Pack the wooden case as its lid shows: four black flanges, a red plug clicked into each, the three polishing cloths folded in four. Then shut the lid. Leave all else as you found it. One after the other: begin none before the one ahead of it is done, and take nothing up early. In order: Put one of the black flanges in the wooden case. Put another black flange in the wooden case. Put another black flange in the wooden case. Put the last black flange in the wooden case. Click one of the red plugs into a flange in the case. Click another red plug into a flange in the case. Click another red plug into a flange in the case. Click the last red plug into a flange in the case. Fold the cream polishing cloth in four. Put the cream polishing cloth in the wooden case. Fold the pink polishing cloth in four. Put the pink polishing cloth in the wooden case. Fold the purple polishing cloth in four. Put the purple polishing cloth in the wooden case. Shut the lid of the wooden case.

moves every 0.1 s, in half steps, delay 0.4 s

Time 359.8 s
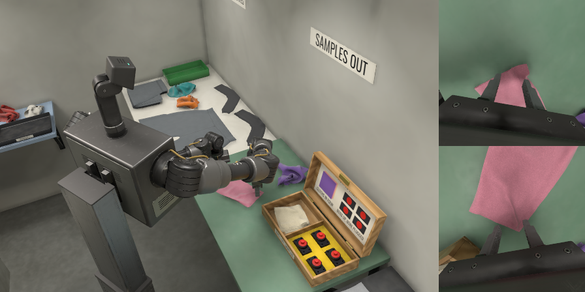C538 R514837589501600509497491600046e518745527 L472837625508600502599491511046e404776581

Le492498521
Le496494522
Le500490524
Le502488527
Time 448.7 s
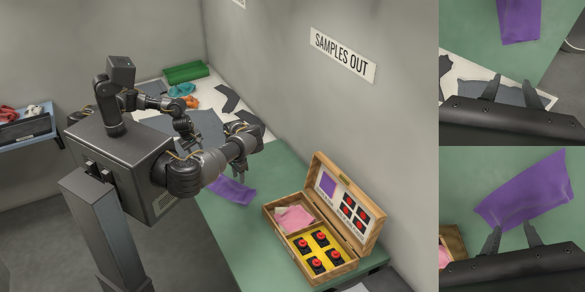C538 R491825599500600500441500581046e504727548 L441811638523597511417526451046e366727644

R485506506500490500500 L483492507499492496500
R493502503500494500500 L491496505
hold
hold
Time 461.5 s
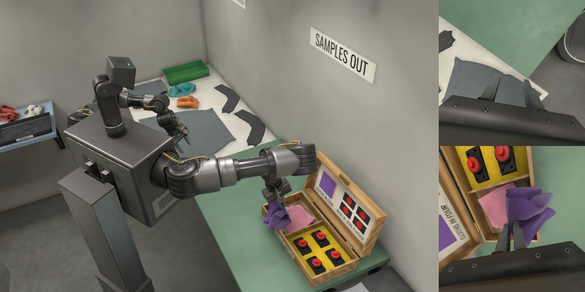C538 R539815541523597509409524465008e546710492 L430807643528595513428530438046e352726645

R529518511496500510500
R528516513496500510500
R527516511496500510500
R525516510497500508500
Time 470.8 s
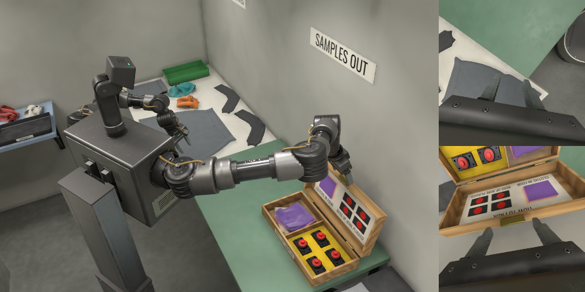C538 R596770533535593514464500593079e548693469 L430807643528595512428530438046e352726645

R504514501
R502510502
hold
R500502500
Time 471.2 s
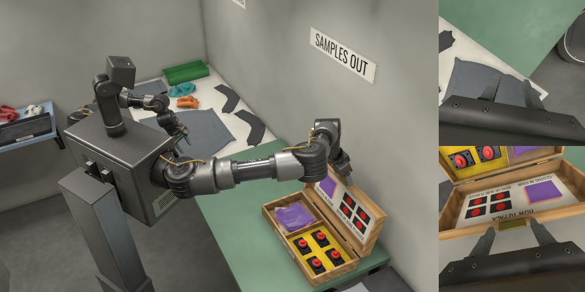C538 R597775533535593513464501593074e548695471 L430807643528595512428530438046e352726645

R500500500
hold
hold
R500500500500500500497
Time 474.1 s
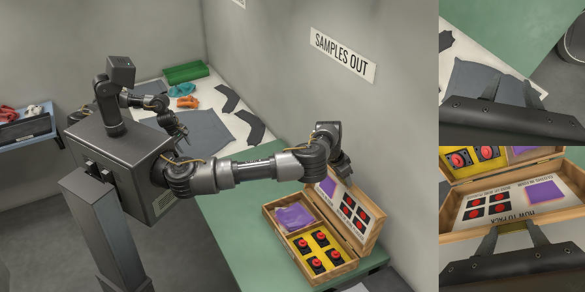C538 R597777534535593514464500593060e548696471 L430807643528595512428530438046e352726645

R475494490
R474494488
R474496488500500500500
R472496487
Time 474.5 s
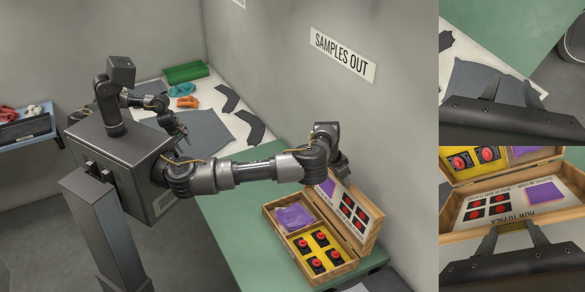C538 R595776533536592514464500593060e548696468 L430807643528595512428530438046e352726645

R470498487
R470498487
R470500487
R472500487
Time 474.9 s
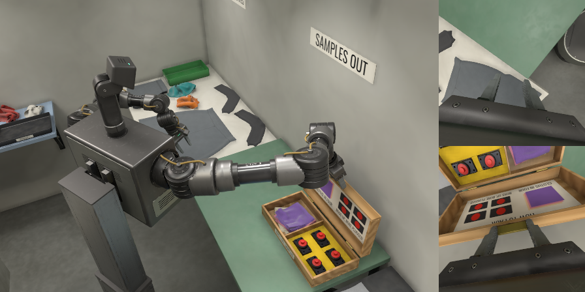C538 R589775531536592514464500593060e548695465 L430807643528595512428530438046e352726645

R472500487500500500500
R472502487
R472502487
R472504487
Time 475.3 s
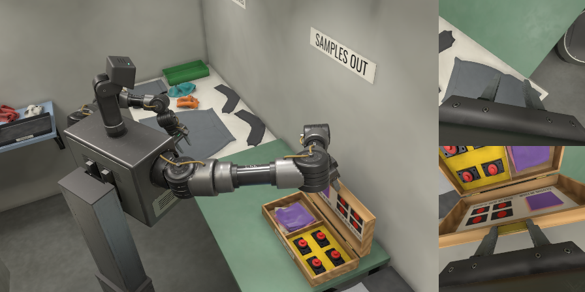C538 R583775528536592514464500593060e547695461 L430807643528595512428530438046e352726645

R472504487
R472506487
R472506487500500500500
R472508487e499498494
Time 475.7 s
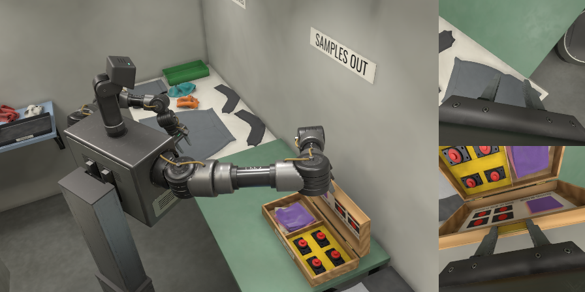C538 R578776526537592514464500593060e547696458 L430807643528595512428530438046e352726645

R474508488e499498494
R474508488e499500494
R477508490e499504494
R481508491e500504498
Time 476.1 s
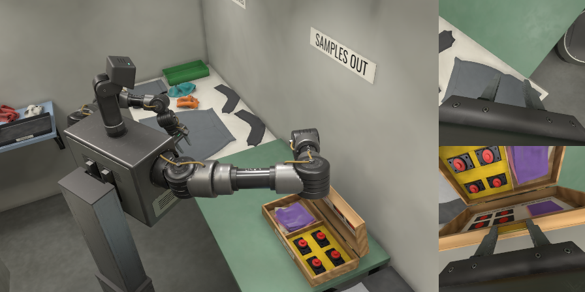C538 R572777524537592515464500593060e547696456 L430807643528595512428530438046e352726645

R483506493
R487506494500500500500
R491504494
R494502497
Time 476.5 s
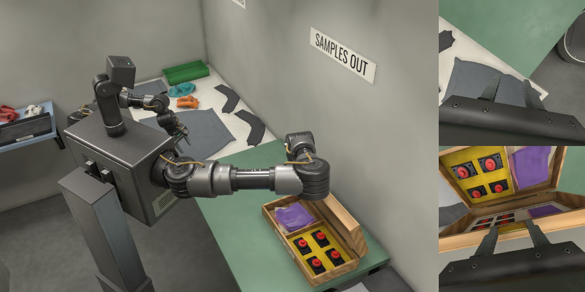C538 R567779522537592515464500593060e547697455 L430807643528595512428530438046e352726645

hold
hold
R498502498
R496502497
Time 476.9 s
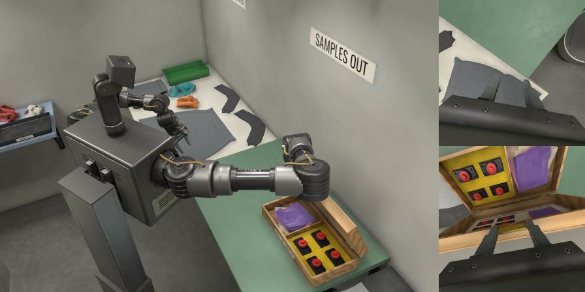C538 R565780521538591515464500593060e547697454 L430807643528595512428530438046e352726645

R493504495
R491504494
R487506494
R483508491498500502500
R481510491
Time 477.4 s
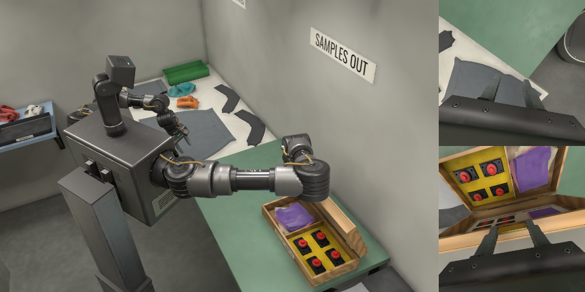C538 R565780521538591515464500593060e547697454 L430807643528595512428530438046e352726645

R478512488
R476516488
R474516488
R476518488
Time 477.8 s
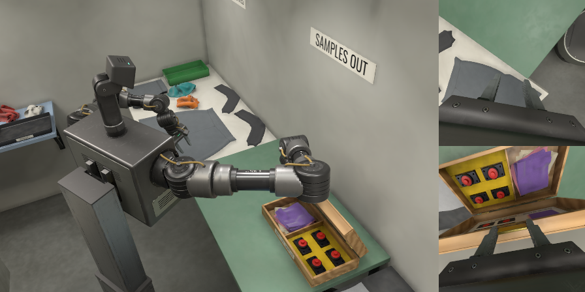C538 R561782520537592514464500593060e546698454 L430807643528595512428530438046e352726645

R476518488500500498500
R476520488
R476520488
R478522488
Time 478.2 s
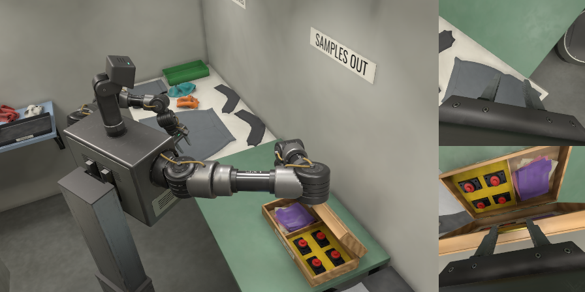C538 R556785518537592515464500593060e546700453 L430807643528595512428530438046e352726645

R476522488
R478522488
R480524488498500500500e504504513
R480524488
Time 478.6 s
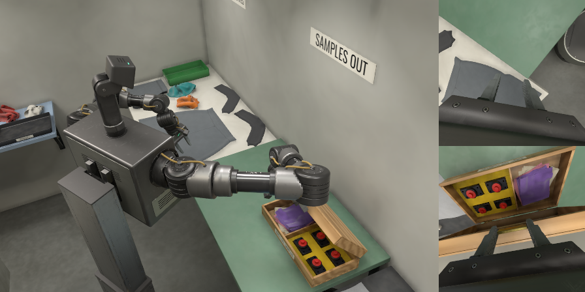C538 R551789516538591515464500593060e547702454 L430807643528595512428530438046e352726645

R481524491
R481526491
R481526491
R483526491
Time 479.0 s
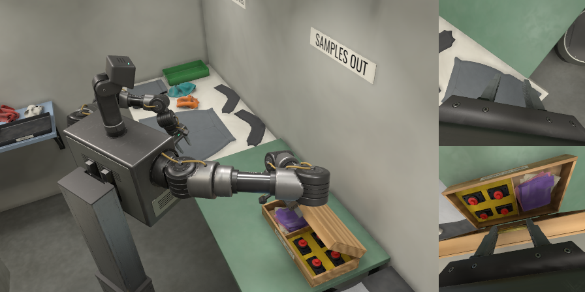C538 R547794514539591515464500593060e547703455 L430807643528595512428530438046e352726645

R483526491498500498500
R483528491
R483528491
R487528492
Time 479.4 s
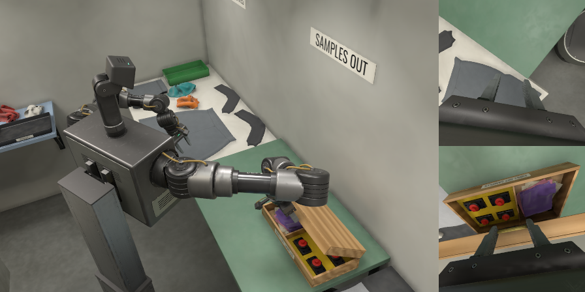C538 R542799512538591515464500593060e547707457 L430807643528595512428530438046e352726645

R487528492
R487528492
R487530494500500500500
R489530494
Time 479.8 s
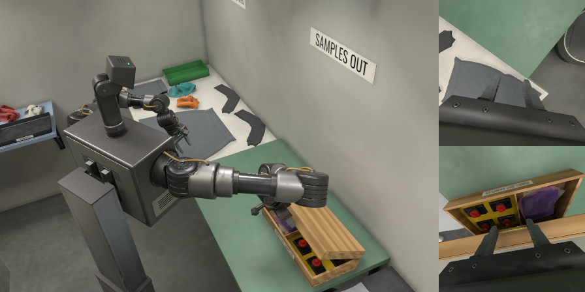C538 R539805511539591515464500593060e547711459 L430807643528595512428530438046e352726645

R489530492
R491530494
R491530494
R493530495
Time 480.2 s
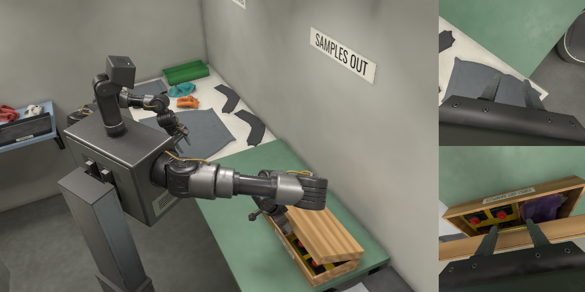C538 R536811510540590515464500593060e547715460 L430807643528595512428530438046e352726645

R493530495500500500500e497514508
R495530495e497512508
R495526495e495514503
R497522495498500500500
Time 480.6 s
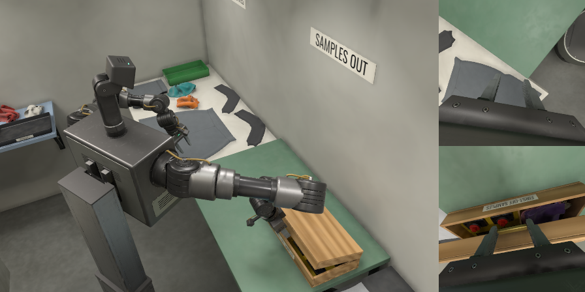C538 R535818509540590515464500593060e546720460 L430807643528595512428530438046e352726645

R497520495
R499518496
R499514496
R499508496
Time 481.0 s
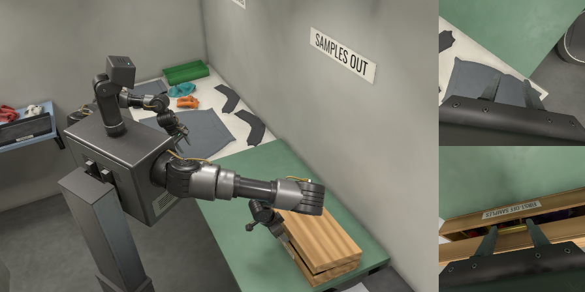C538 R533823509540590516464500593060e545723460 L430807643528595512428530438046e352726645

R499504496
hold
hold
hold
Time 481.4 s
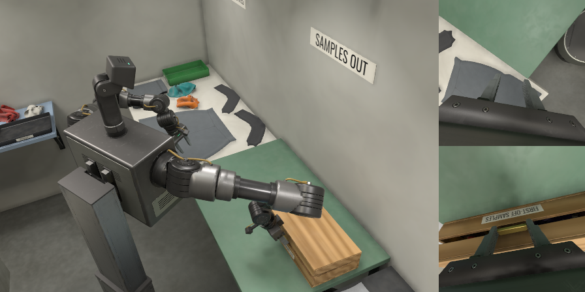C538 R533826509541590516464500593060e545724460 L430807643528595512428530438046e352726645

R498502498
R498504498
R500504498500500500500
R501504496
R501504496
R501506496
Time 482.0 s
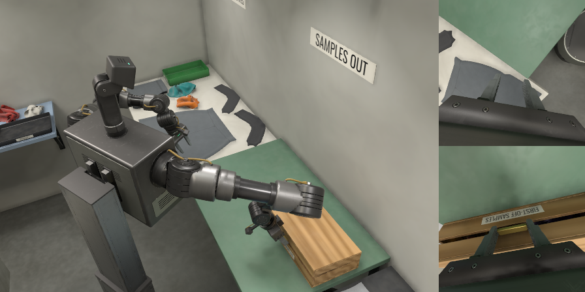C538 R533827509541590515464500593060e545725460 L430807643528595512428530438046e352726645

R501506496
R500506498
R500504498
R500504498
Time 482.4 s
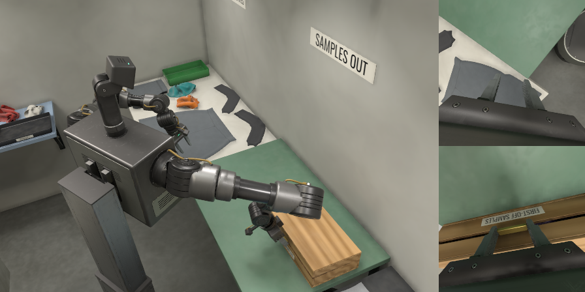C538 R533828509541590516464500593060e544726460 L430807643528595512428530438046e352726645

R500504498
R501506496
R501506496
R500506498
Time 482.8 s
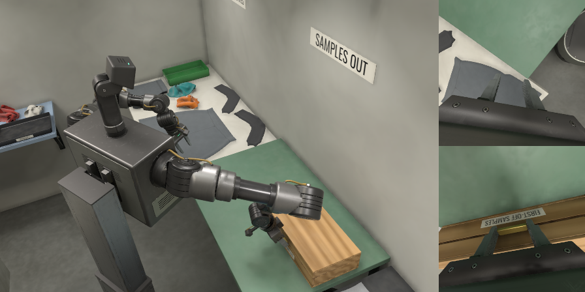C538 R533829509541590516464500593060e544726460 L430807643528595512428530438046e352726645

R500506498
R500508498
R500500498
hold
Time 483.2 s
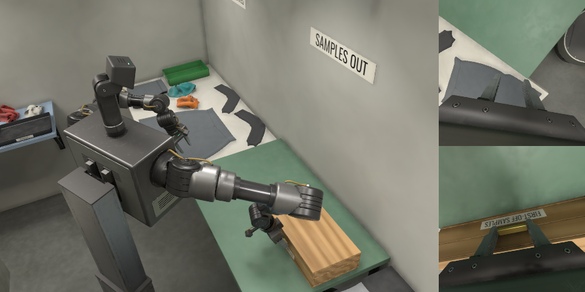C538 R533830509541590516464500593060e544727460 L430807643528595512428530438046e352726645

hold
hold
hold
hold
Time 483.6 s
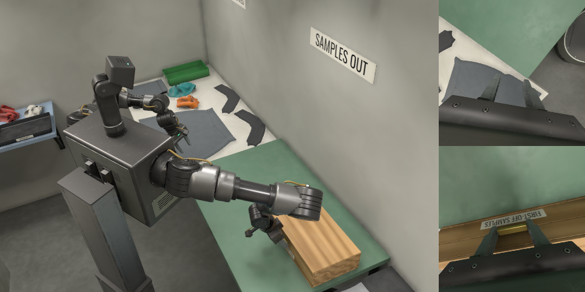C538 R533830509541590516464500593060e544727460 L430807643528595512428530438046e352726645

R500500498500500500518
hold
hold
hold
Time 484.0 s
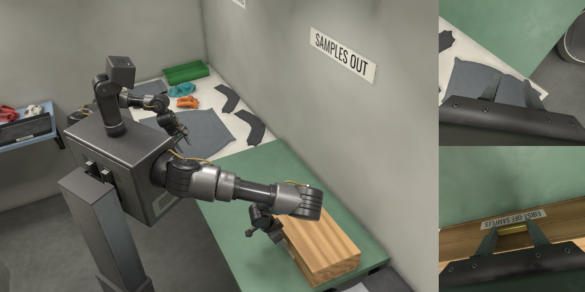C538 R533830509541590516464500593060e544727460 L430807643528595512428530438046e352726645

hold
hold
R500500500
hold
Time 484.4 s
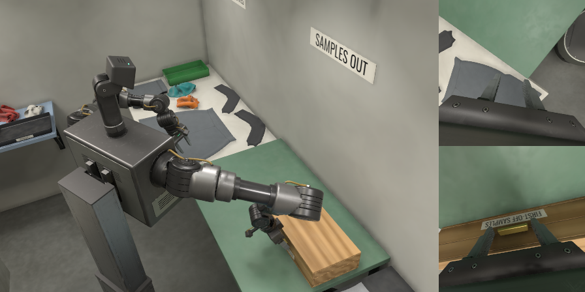C538 R533830508541590516464500593078e544727460 L430807643528595513428530438046e352726645

R498498498
R496494499500500500505
R494488499
R492484499500500500511
R488478496
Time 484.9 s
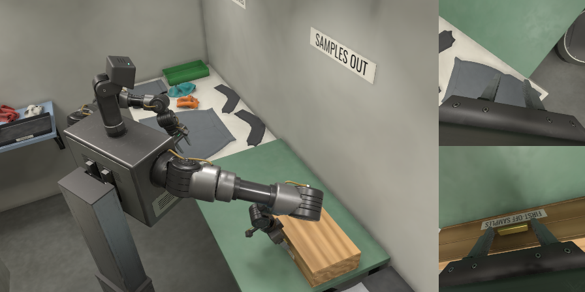C538 R533830508541590516464500593078e544727460 L430807643528595512428530438046e352726645

R486474498500500500505
R482472501
R477472506
R471470517
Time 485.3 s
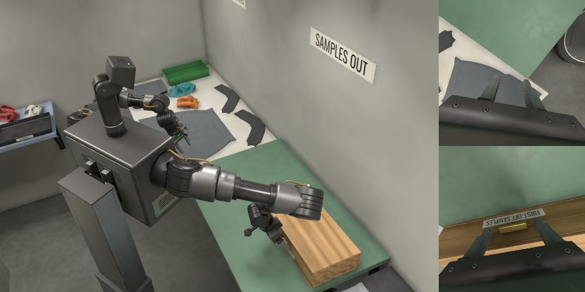C538 R531827508541590516464500593089e544726460 L430807643528595512428530438046e352726645

R467468529498500500504
R464468536e494490647
R461466540498502498503e484476680
R461466542501502496500e468464693
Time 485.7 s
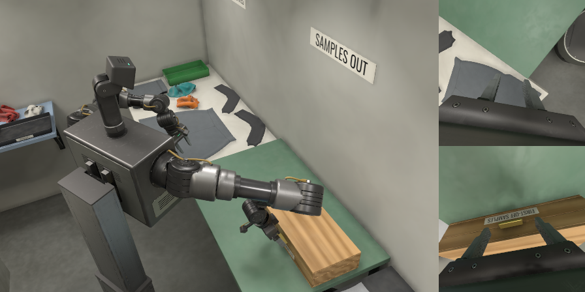C538 R526820510540590516463499593098e545725467 L430807643528595513428530438046e352726645

R461466542e446454692
R461466542499500496500e426448686
R461464540498500498503e414440664
R461464540498500498500e405440642
